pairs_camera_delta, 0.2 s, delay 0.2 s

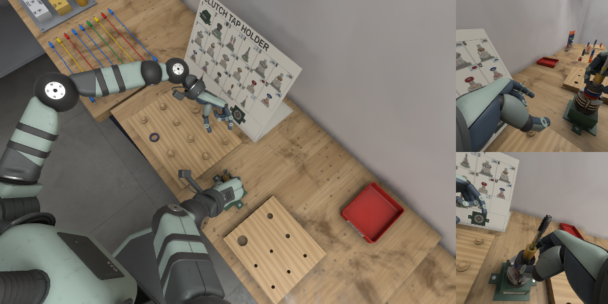R -3 81 737, -10 -9 99, 96 -25 7, 17, tips 11 19 104, 12 59 105, 5 37 54, -8 35 48. L -25 -73 798, 12 92 38, -99 14 -3, 31, tips 13 -9 104, 13 -70 105, 6 -36 62, -8 -34 56. Base. Camera 847, -3 -38 -93

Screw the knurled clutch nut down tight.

R: position x=-2 y=+0 z=+2 rotation rx=+0.7 ry=+17.2 rz=+43.2 grip=-15 thumb thumb_x=+3 thumb_y=+20 thumb_z=-6 index index_x=+3 index_y=-20 index_z=-6 middle middle_x=+0 middle_y=+1 middle_z=-1 ring ring_x=+0 ring_y=+1 ring_z=-1 | L: position x=+0 y=+0 z=+0 grip=-1 thumb thumb_x=+0 thumb_y=+0 thumb_z=+0 index index_x=+0 index_y=+0 index_z=+0 middle middle_x=+0 middle_y=+0 middle_z=+0 ring ring_x=+0 ring_y=+0 ring_z=+0 | base forward=+0 left=+0 turn_left=+0.0
